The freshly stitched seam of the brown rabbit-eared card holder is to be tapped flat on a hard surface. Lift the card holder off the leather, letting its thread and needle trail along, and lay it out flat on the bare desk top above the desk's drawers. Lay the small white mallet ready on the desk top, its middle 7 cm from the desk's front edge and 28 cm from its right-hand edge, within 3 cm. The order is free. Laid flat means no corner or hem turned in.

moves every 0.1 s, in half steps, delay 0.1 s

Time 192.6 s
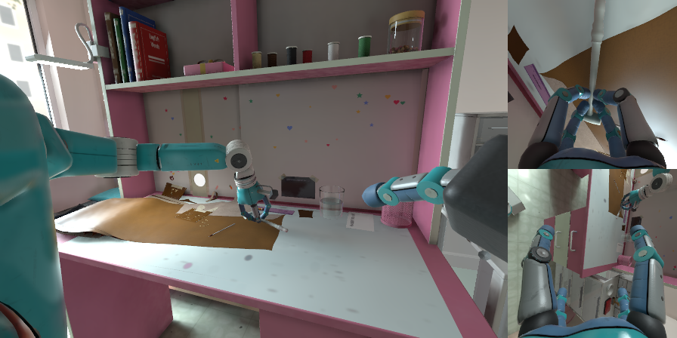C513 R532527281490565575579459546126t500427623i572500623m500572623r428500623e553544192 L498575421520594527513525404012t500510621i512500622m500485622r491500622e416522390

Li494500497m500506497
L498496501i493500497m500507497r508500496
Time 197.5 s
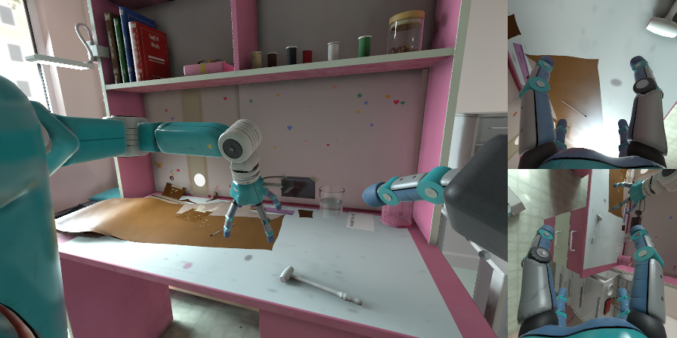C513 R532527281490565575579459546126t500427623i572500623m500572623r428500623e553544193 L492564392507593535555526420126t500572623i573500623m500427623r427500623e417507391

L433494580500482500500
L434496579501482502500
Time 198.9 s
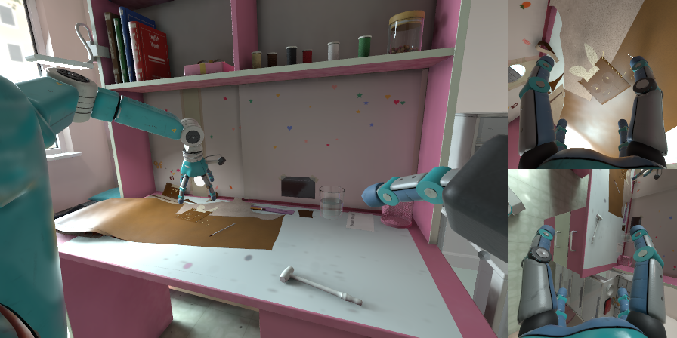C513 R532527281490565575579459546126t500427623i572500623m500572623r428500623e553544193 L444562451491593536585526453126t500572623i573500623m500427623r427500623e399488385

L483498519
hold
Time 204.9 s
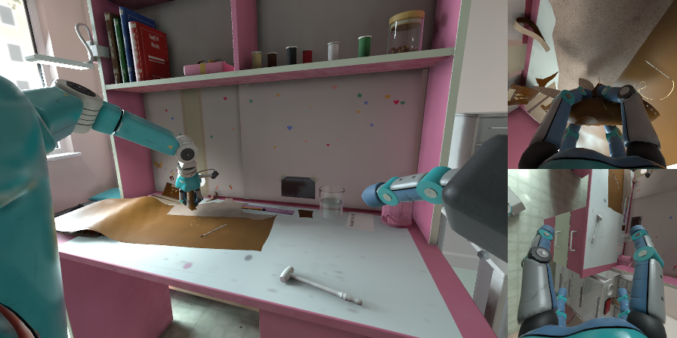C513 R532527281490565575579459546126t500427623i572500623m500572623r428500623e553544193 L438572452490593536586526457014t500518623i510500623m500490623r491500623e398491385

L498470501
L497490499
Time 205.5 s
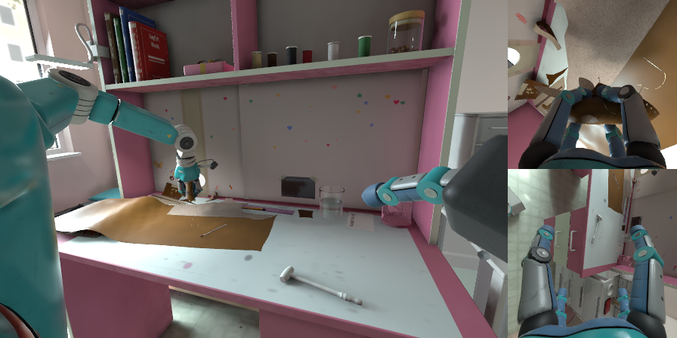C513 R532527281490565575579459546126t500427623i572500623m500572623r428500623e553544193 L438566452490593536586526457014t500518623i510500623m500490623r491500623e398488385

L539484476500512500500
L557478463500516500500
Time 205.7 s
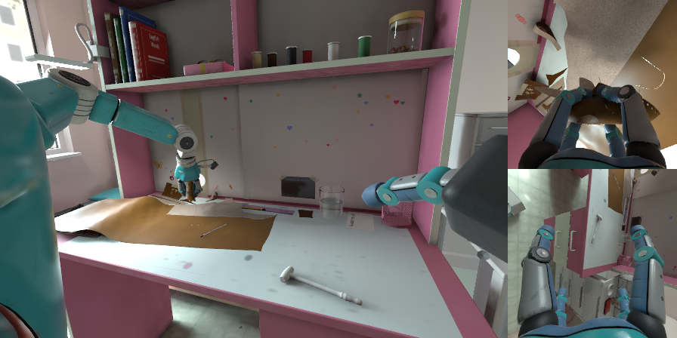C513 R532527281490565575579459546126t500427623i572500623m500572623r428500623e553544193 L440566451490593536586526455014t500518623i510500623m500490623r491500623e398488385

L568476457500520500500
L579474448500524500500
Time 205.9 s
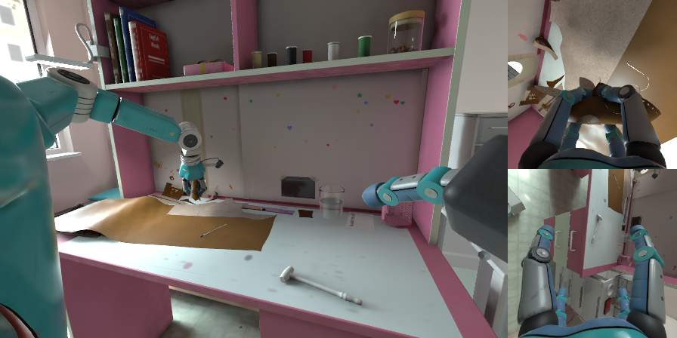C513 R532527281490565575579459546126t500427623i572500623m500572623r428500623e553544193 L448563446493593537582526449014t500518623i510500623m500490623r491500623e399488385

L588474445500526500500
L592478443500528500500
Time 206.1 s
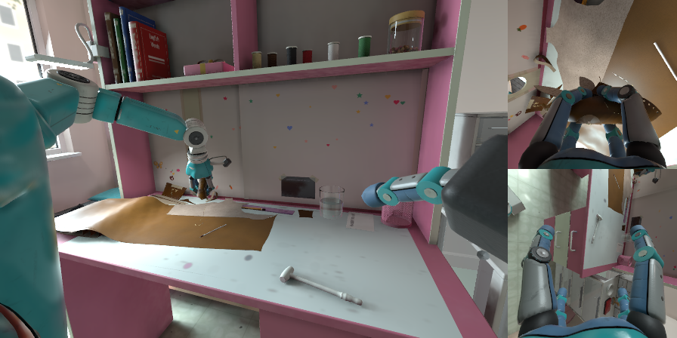C513 R532527281490565575579459546126t500427623i572500623m500572623r428500623e553544193 L457561441496593537577527441014t500518623i510500623m500490623r491500623e400490386

L590484444502528499500
L591486441501528497500
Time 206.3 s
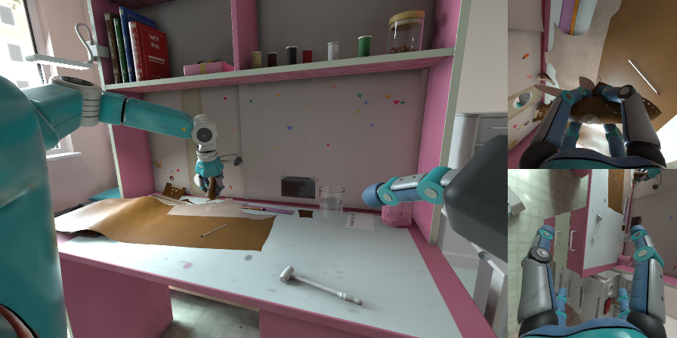C513 R532527281490565575579459546126t500427623i572500623m500572623r428500623e553544193 L465559436499593537572527436014t500518623i510500623m500490623r491500623e401492387

L591490441499528498500
L593494440500528500500
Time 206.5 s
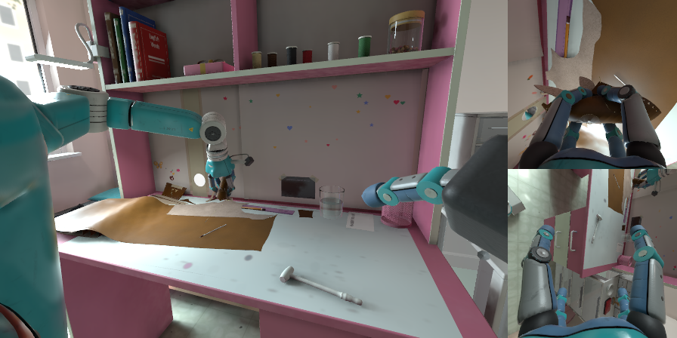C513 R532527281490565575579459546126t500427623i572500623m500572623r428500623e553544193 L477558428505593537563526427014t500518623i510500623m500490623r491500623e407499389

L591498441500528500500
L591502441502528499500
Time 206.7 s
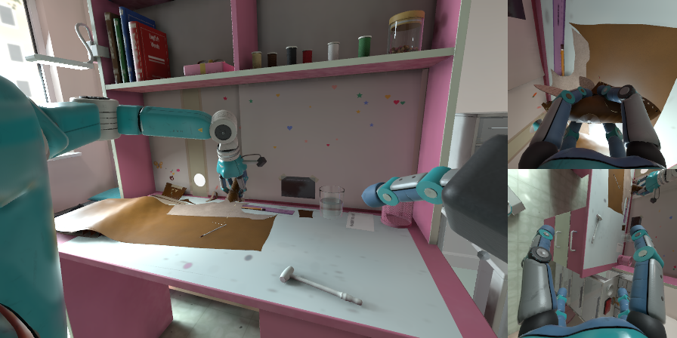C513 R532527281490565575579459546126t500427623i572500623m500572623r428500623e553544193 L485558424507593537557527422014t500518623i510500623m500490623r491500623e410502390

L592504443502528499500
L592506443499528498500
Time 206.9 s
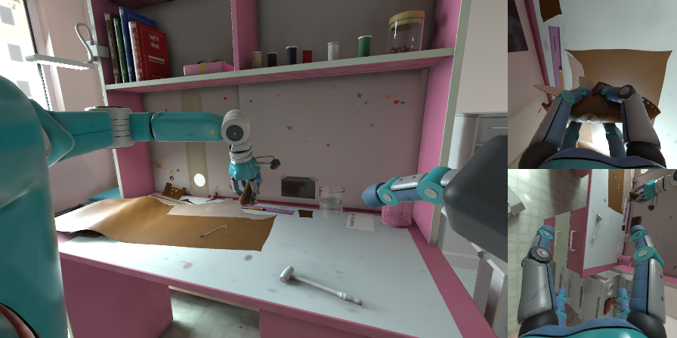C513 R532527281490565575579459546126t500427623i572500623m500572623r428500623e553544193 L497559416512592536546527415014t500518623i510500623m500490623r491500623e421509392

L591506441499528498500
L591506441502528499500
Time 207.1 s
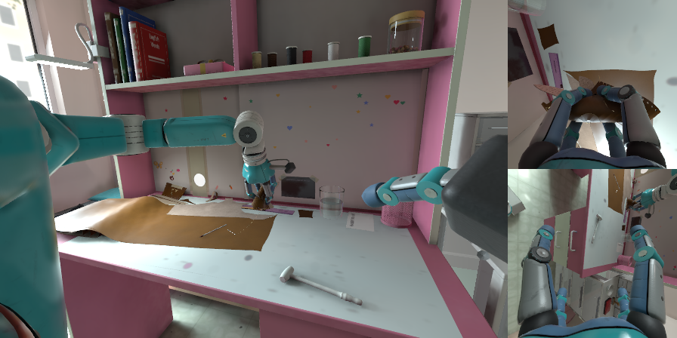C513 R532527281490565575579459546126t500427623i572500623m500572623r428500623e553544193 L505559411515593535539526412014t500518623i510500623m500490623r491500623e425511392

L589504442502528499500
L591506441500528500500
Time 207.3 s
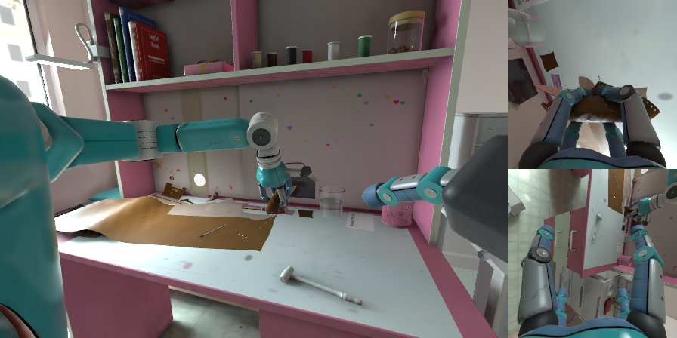C513 R532527281490565575579459546126t500427623i572500623m500572623r428500623e553544193 L518561403520592533528527408014t500518623i510500623m500490623r491500623e437516390

L592506443500528500500
L591504441501528497500
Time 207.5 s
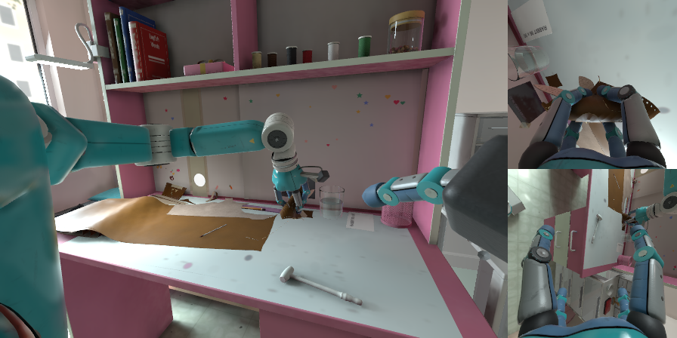C513 R532527281490565575579459546126t500427623i572500623m500572623r428500623e553544193 L528562397523593530518527405014t500518623i510500623m500490623r491500623e447519388

L589504442501526497500
L589506442502526499500
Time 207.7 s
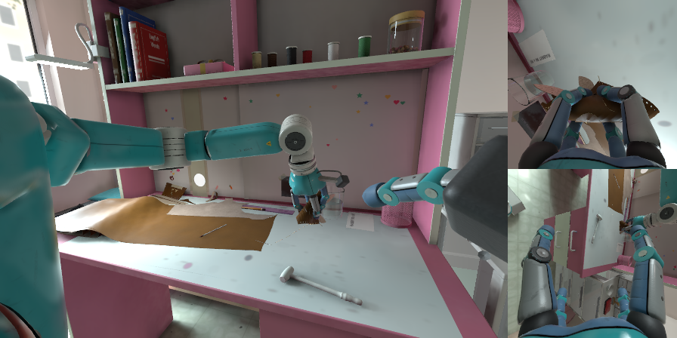C513 R532527281490565575579459546126t500427623i572500623m500572623r428500623e553544193 L538562391526592528508527404014t500518623i510500623m500490623r491500623e455520385

L587506446502526499500
L573514454500522500500
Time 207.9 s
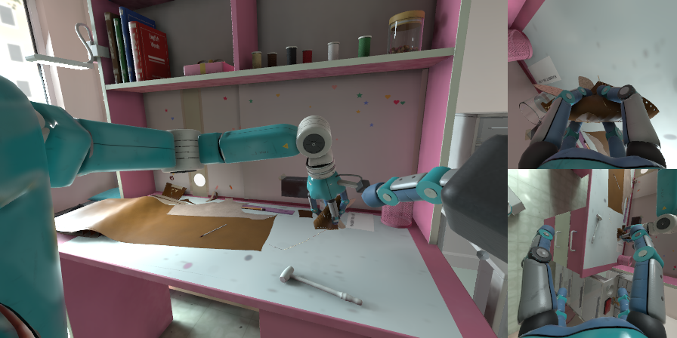C513 R532527281490565575579459546126t500427623i572500623m500572623r428500623e553544193 L548564385529592526498527404014t500518623i510500623m500490623r491500623e463521380

L557522463499518498500
L540532473499514498500
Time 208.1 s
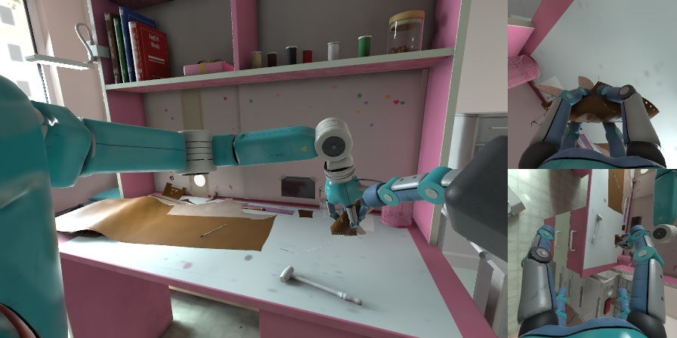C513 R532527281490565575579459546126t500427623i572500623m500572623r428500623e553544193 L556566380530592523491527404014t500518623i510500623m500490623r491500623e469522377

L524536482502508499500
L515542489502504499500
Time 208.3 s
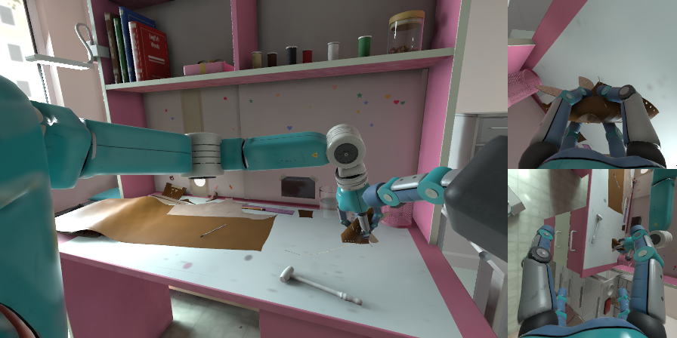C513 R532527281490565575579459546126t500427623i572500623m500572623r428500623e553544193 L560570377532592522487527405014t500518623i510500623m500490623r491500623e471524374

L508542493
L501540497499502498500
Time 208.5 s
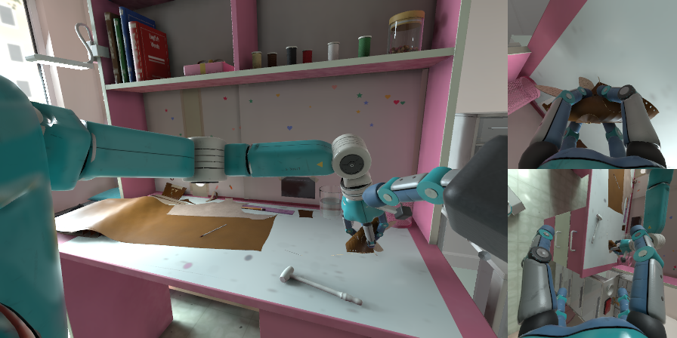C513 R532527281490565575579459546126t500427623i572500623m500572623r428500623e553544193 L561575377532592522486528405014t500518623i510500623m500490623r491500623e472526373

L497534499
L498518501500500500500
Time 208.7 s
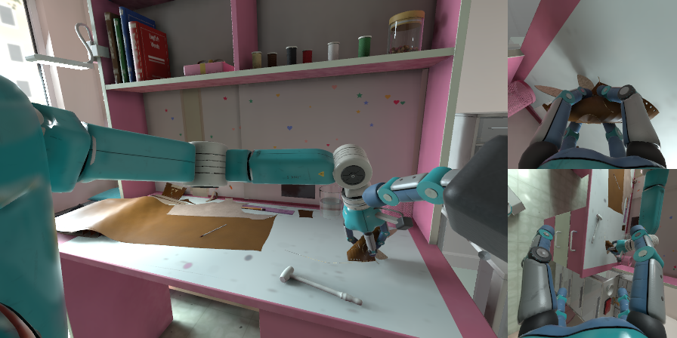C513 R532527281490565575579459546126t500427623i572500623m500572623r428500623e553544193 L561579376533592521485527405014t500518623i510500623m500490623r491500623e472528373

hold
L499496498
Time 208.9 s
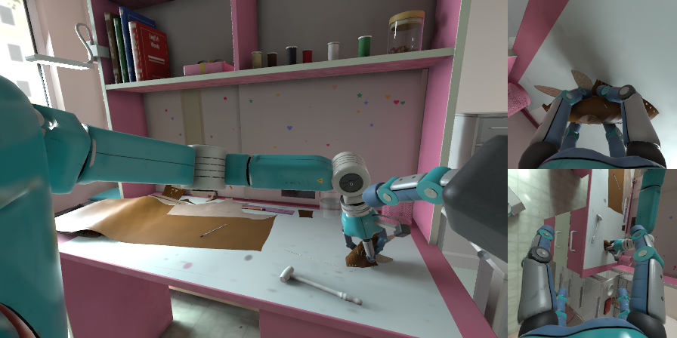C513 R532527281490565575579459546126t500427623i572500623m500572623r428500623e553544193 L561581377532592522485527405014t500518623i510500623m500490623r491500623e472528372

hold
hold
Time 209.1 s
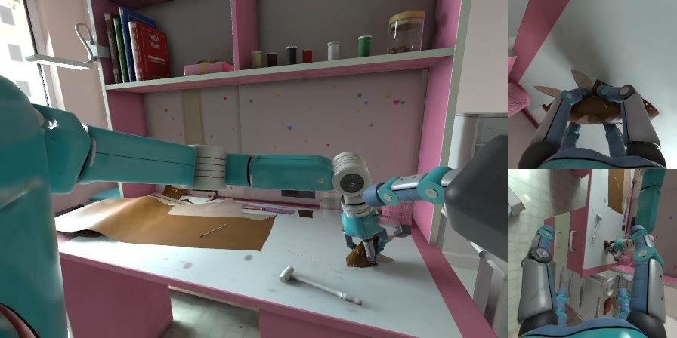C513 R532527281490565575579459546126t500427623i572500623m500572623r428500623e553544193 L561581376532592522485527405014t500518623i510500623m500490623r491500623e472528372

L500500500t500501500i499500500m500501500r499500500
L500502500t500510502i510500502m500490502r489500502
L499502498t500526502i531500503m500469503r468500503
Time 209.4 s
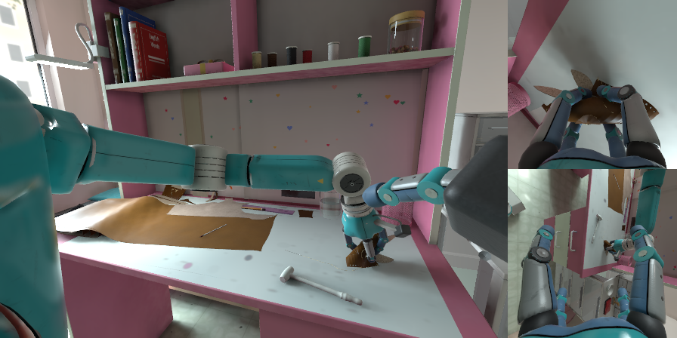C513 R532527281490565575579459546126t500427623i572500623m500572623r428500623e553544193 L561581376532592522485527405015t500519623i510500623m500490623r490500623e472528372

Lt500535500i544500500m500456500r456500500
L497496499t500531498i539500498m500461498r462500498
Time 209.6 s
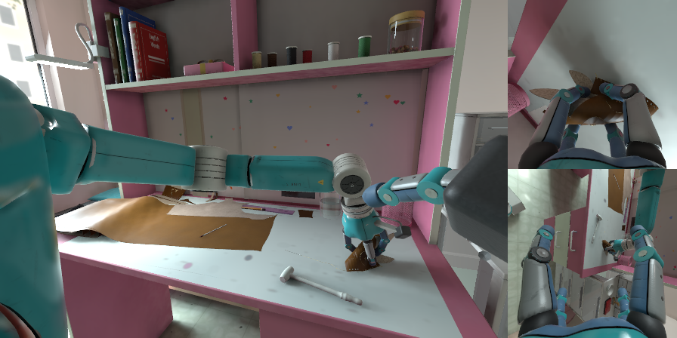C513 R532527281490565575579459546126t500427623i572500623m500572623r428500623e553544193 L561582376532592522485527405032t500528624i518500625m500482625r481500625e472528372

L497496499t500525497r474500497
L497496499t500517497r481500497
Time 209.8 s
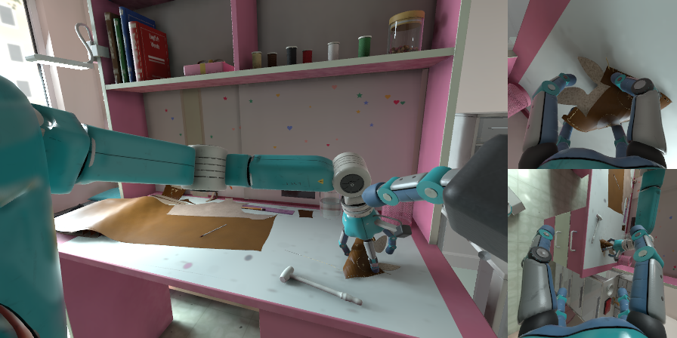C513 R532527281490565575579459546126t500427623i572500623m500572623r428500623e553544193 L561581376533592522485528405088t500552623i550500625m500450625r454500624e472528372

L497492499t500512498r485500497
L497482499t500506499r488500498
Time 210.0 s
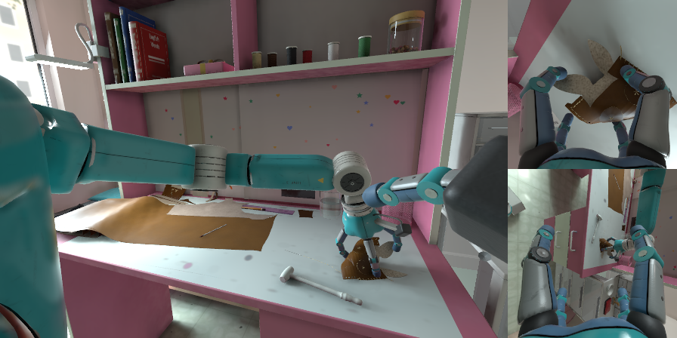C513 R532527281490565575579459546126t500427623i572500623m500572623r428500623e553544193 L561580376532592521485527405105t500562622i556500623m500444623r445500623e472528372

L497470499t500497501r495500499
L494456497t500492502r503500501
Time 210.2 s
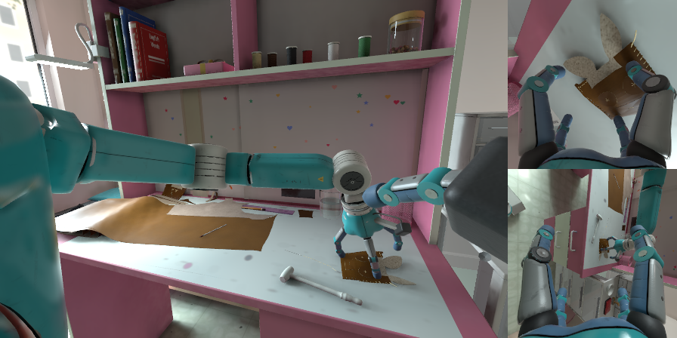C513 R532527281490565575579459546126t500427623i572500623m500572623r428500623e553544193 L561579376532592521485527405109t500566621i557500623m500443623r439500622e472527373

L487446494t500492502r506500501
L479436487t500495501
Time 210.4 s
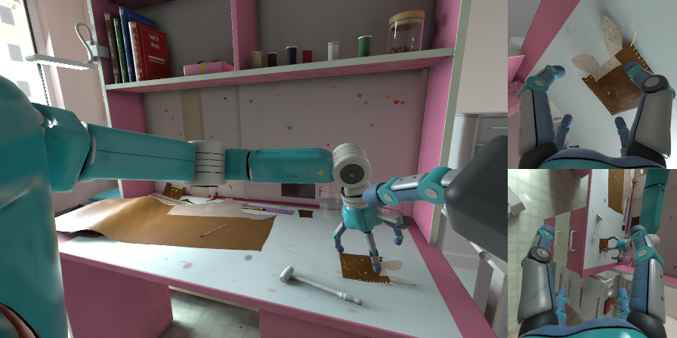C513 R532527281490565575579459546126t500427623i572500623m500572623r428500623e553544193 L561574376533592522485528405104t500560623i557500623m500443623r438500622e471524374

L472430484e485476518
L471432482e486480515
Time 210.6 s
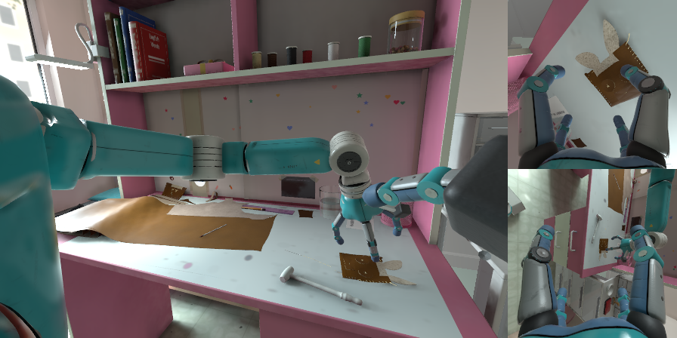C513 R532527281490565575579459546126t500427623i572500623m500572623r428500623e553544193 L558567374533592522485528405101t500558623i557500623m500443623r442500623e469521377

L474438483
L478446485
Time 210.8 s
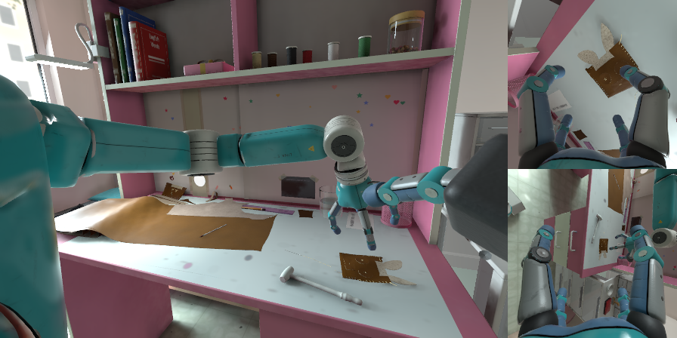C513 R532527281490565575579459546126t500427623i572500623m500572623r428500623e553544193 L555560372533592521485527405101t500557623i557500623m500443623r442500623e468519378

L482460489
L490476494
